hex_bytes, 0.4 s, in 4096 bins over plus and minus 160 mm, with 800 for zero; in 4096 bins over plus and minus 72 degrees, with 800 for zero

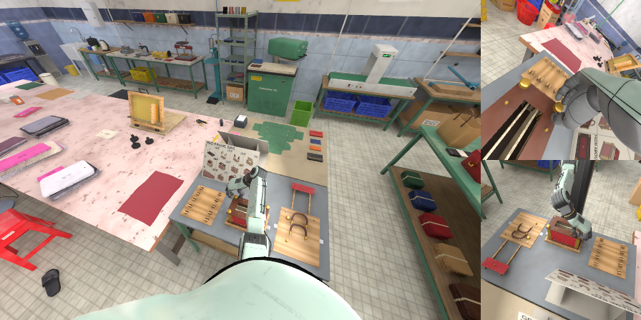R -29 854 525, 1 100 0, -96 1 28, 30, tips 19 32 149, 31 81 150, 8 81 150, -13 49 80. Base. Head 23 46. Camera 1011, 0 72 70, 100 0 0

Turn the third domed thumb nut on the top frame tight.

7FC7FC7F57FE7FF4A2BCF800800800800800800800800800800800800800800800800800
